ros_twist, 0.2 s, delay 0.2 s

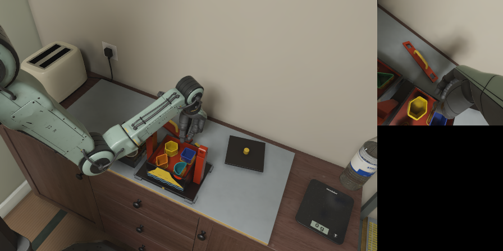R 528 -223 939, -36 0 -93, 93 -6 -36, 16, tips 20 39 148, 31 73 149, 8 74 149, -14 49 79. Base. Camera -177 -501 1798, 64 25 -72, 42 -90 7

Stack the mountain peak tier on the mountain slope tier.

twist: {linear: {x: -0.011, y: 0.067, z: 0.062}, angular: {x: 0.00, y: 0.00, z: 0.35}}
gripper: {position: 0.016}
thumb: {thumb_x: 0.000, thumb_y: 0.000, thumb_z: 0.000}
index: {index_x: 0.000, index_y: 0.000, index_z: 0.000}
middle: {middle_x: 0.000, middle_y: 0.000, middle_z: 0.000}
ring: {ring_x: 0.000, ring_y: 0.000, ring_z: 0.000}
cmd_vel: {linear: {x: 0.000, y: 0.000}, angular: {z: 0.00}}
